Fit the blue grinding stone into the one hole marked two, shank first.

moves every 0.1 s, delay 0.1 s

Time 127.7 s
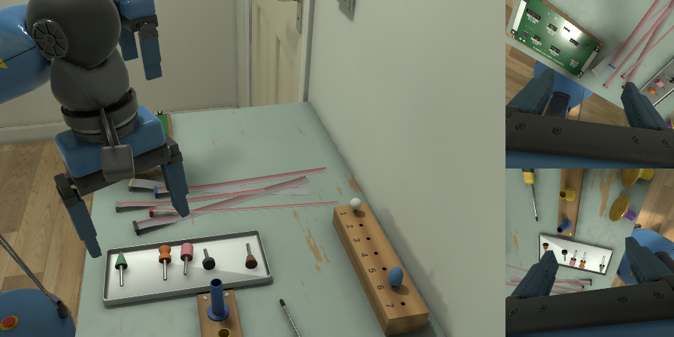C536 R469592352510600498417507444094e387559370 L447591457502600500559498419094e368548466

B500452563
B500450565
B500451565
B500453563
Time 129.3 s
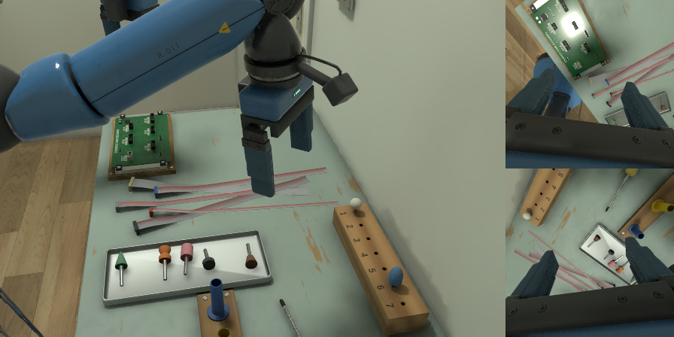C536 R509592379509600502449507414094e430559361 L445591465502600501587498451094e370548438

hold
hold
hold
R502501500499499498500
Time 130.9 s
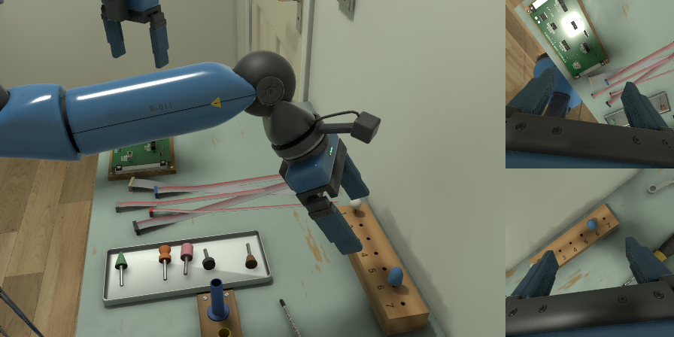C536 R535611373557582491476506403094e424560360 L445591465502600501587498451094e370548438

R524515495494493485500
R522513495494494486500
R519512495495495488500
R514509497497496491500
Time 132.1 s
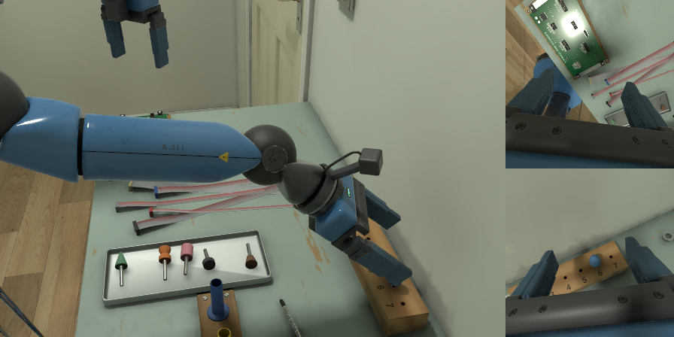C536 R549620370578562492490500401094e428560360 L445591465502600501587498451094e370548438

R509516498500500500460
R510520499500500500470
R507521499
R502519500
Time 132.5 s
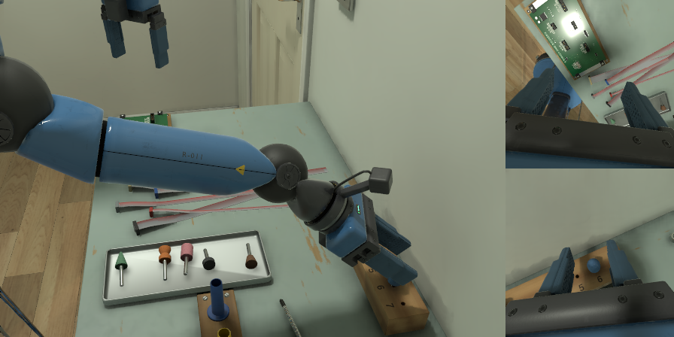C536 R553627369579561492490500401046e434558361 L445591465502600501587498451094e370548438

R499515500
R499511500
R500506500
R500502500
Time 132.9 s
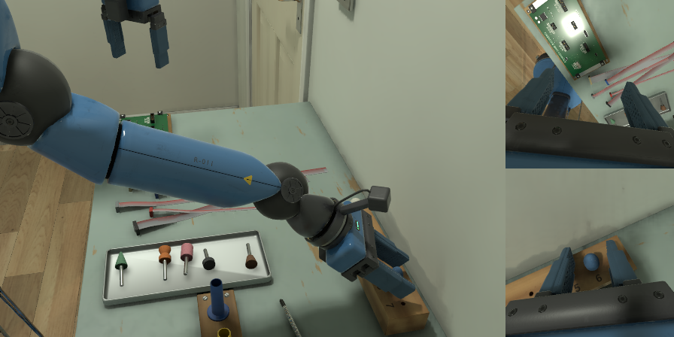C536 R553633369578561492490500401046e439556362 L445591465502600501587498451094e370548438

hold
hold
R500500500500500500460
R500500500500500500460
R500499500500500500460
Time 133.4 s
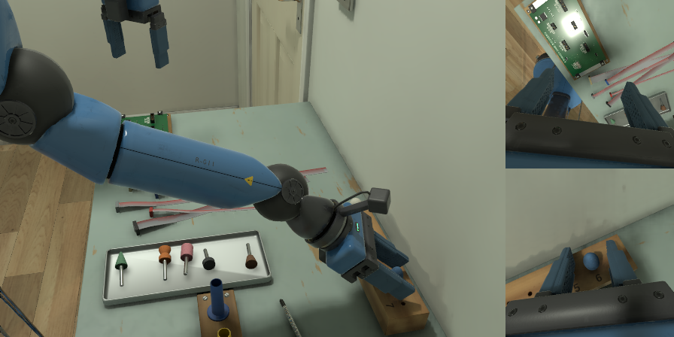C536 R553634369578562492490500400044e440556362 L445592465502600501587499451094e370548438

R499499500500500500463
hold
hold
R500500500
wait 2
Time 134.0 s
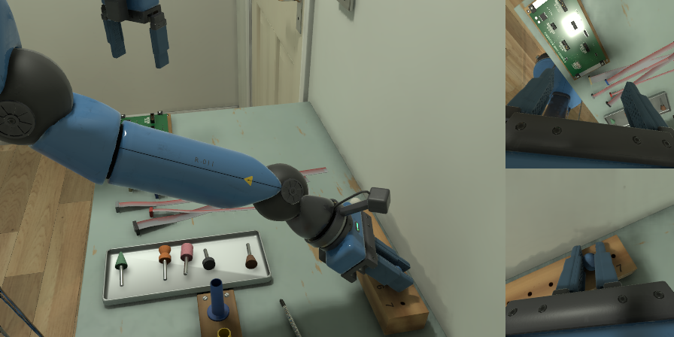C536 R553634369578561492490500400018e440556362 L445591465502600501587499451094e370548438

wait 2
R500495500
R500489500
R500480500
R499474502500499500500
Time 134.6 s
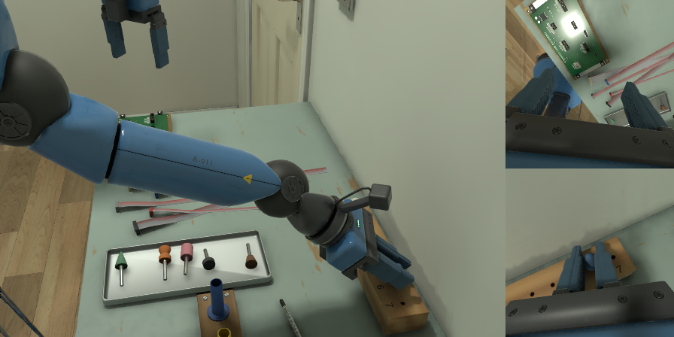C536 R553630369578562492490500401018e437557361 L445592465502600501587499451094e370548438

R498473511500497500500
R496477523500495500500
R494487536500493500500
R493496544500490500500
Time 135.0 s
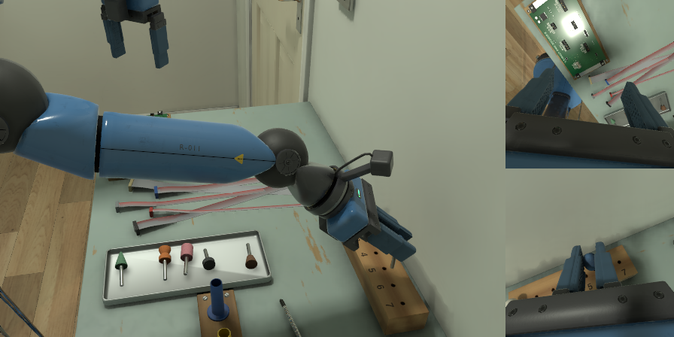C536 R552621374578562495494500400018e432558361 L445591465502600501587499451094e370548438

R492499547500489500500
R492501547501490500500
R493506539501491500500
R495512529500493500500
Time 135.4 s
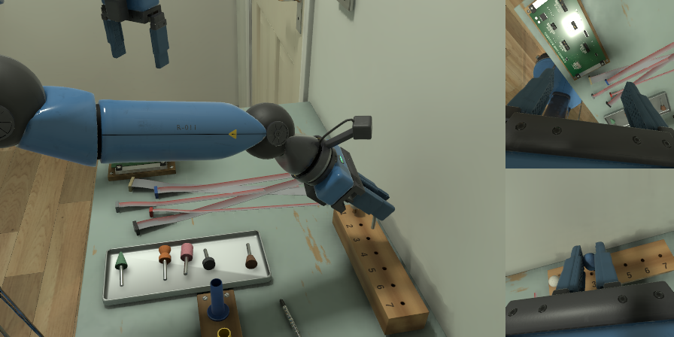C536 R549620395578562507509500400018e431559364 L445592465502600501587499451094e370548438

R497514516500496500500
R498511505
R499506500
hold
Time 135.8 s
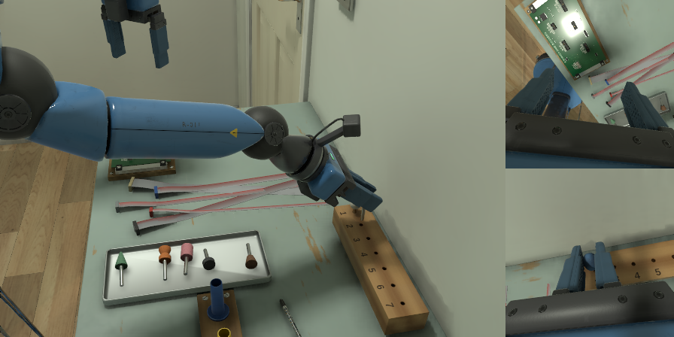C536 R547625403578562512516500401018e434558366 L445592465502600501587499451094e370548438

hold
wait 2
R500500500
R500501500
R500501500
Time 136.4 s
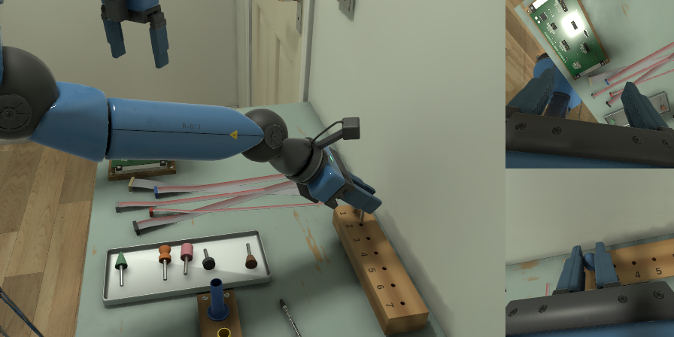C536 R547626403578562512515500401018e434558367 L445592465502600501587499451094e370548438

R500503500
R500505500
R500505499
R500505500
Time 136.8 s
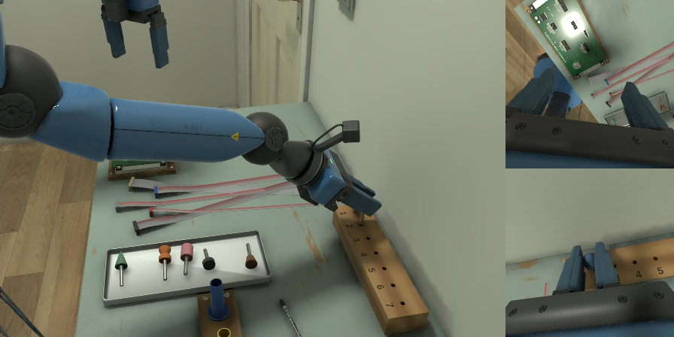C536 R547627403578562512516500401018e435557367 L445591465502600501587499451094e370548438

R499505500
R500505500
R500505500
R500505500
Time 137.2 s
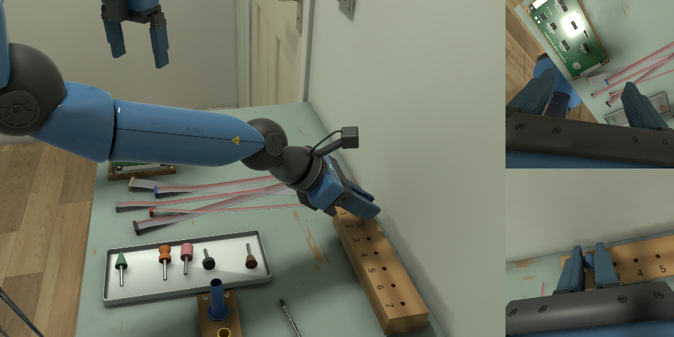C536 R547630402578562512515500401018e436557367 L445591465502600501587499451094e370548438

R499506500
R500505500
R500505500
R500505500
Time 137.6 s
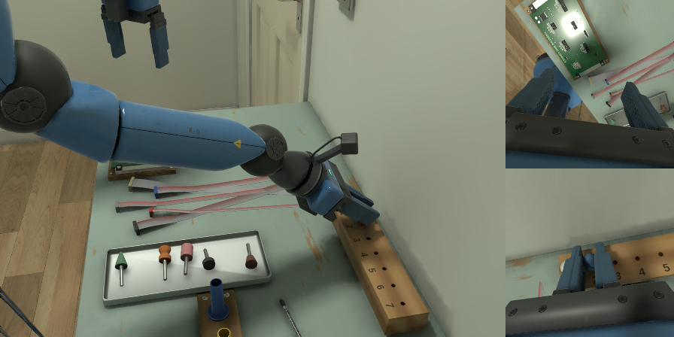C536 R547632402578562512515500401018e438556368 L445592465502600501587499451094e370548438

R500505500
hold
hold
R499500500500500500510
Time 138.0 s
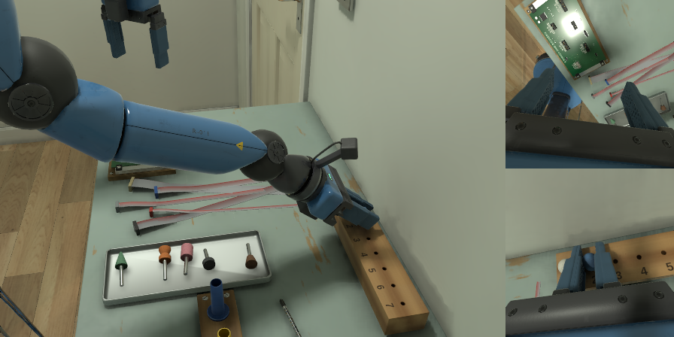C536 R547634402578562512515500401018e439556369 L445592465502600501587499451094e370548438

R499500500500500500505
hold
hold
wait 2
R500499500
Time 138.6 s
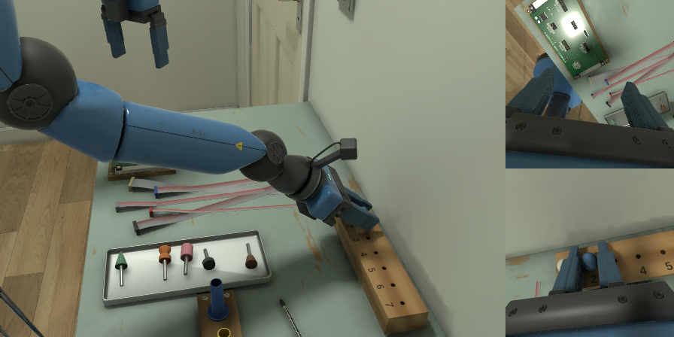C536 R547634402578562512515500401023e439556369 L445591465502600501587499451094e370548438

R500496500
R500491500
R500483500
R500475500
